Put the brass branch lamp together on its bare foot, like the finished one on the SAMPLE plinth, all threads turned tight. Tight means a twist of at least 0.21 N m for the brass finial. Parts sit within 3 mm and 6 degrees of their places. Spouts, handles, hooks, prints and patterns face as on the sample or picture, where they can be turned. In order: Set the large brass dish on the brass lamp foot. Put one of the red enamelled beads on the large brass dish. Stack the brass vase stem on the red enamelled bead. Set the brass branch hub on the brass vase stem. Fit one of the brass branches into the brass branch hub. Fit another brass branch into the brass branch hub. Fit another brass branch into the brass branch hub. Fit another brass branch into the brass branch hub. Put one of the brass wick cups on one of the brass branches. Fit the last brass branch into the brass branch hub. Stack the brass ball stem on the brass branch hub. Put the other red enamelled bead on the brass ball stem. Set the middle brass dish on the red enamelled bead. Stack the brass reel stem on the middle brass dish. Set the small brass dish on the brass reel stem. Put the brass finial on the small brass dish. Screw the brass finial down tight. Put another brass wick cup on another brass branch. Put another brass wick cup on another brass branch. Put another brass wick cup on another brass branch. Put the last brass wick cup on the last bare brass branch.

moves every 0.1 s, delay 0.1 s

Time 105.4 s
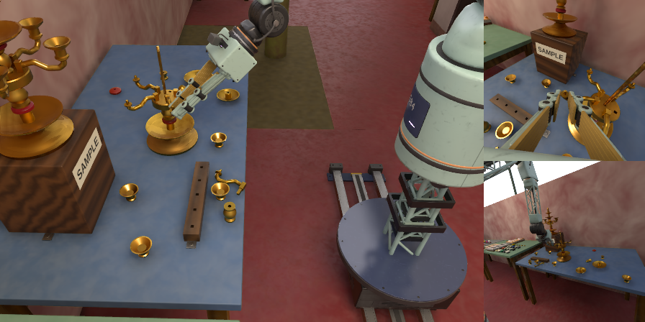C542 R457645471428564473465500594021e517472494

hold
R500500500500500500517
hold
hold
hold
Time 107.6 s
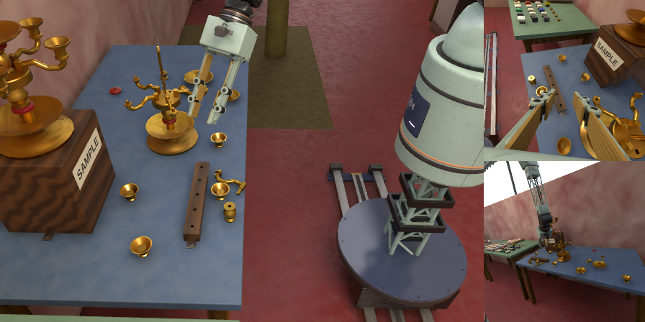C542 R475642461469579448411495545049e527460501

R510512481511469499500
R509513480512469500510
R509515481512469501500
R508516481512469501507
R507516481512469502500
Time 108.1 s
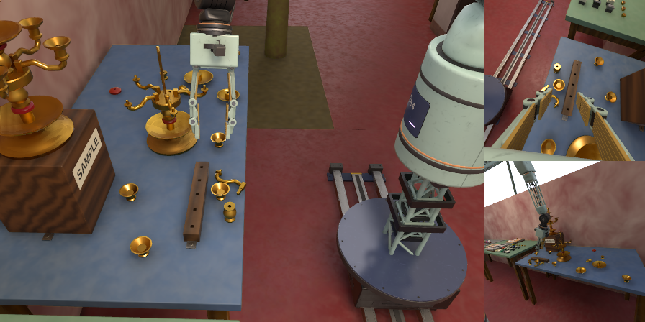C542 R481650451499590456401491486070e523462487

R506516481512469503500
R505516482512469505500
R504516483512469506500
R505517483512469506500
R504518483511469507500
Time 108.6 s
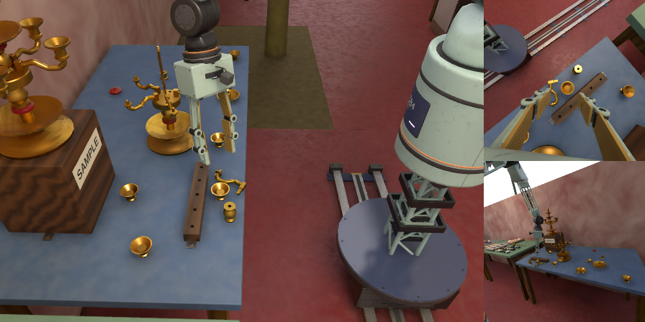C542 R483659441510597480428493431073e520467464

R503518483510470508500
R503518485509473509500
R503517488506479508500
R503515492504485505500
R501511496502492503500
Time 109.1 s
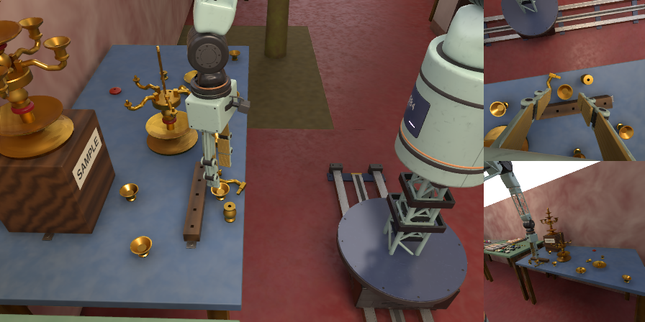C542 R485669433502600498471499404073e520472444

R501508498501497502500
R501504501
R500502501500500500500
hold
R500500500
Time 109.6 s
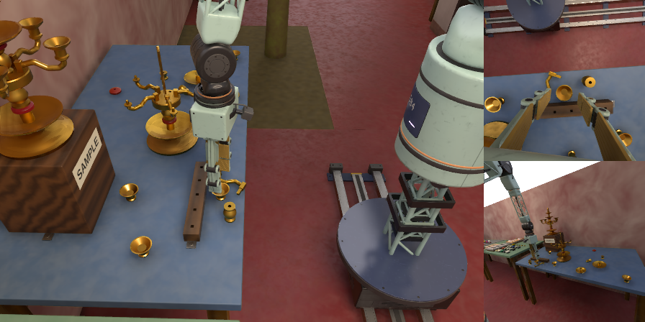C542 R485672432500600500476500403073e519474441

hold
hold
R500508500
R500516500
R500522500
R500521500
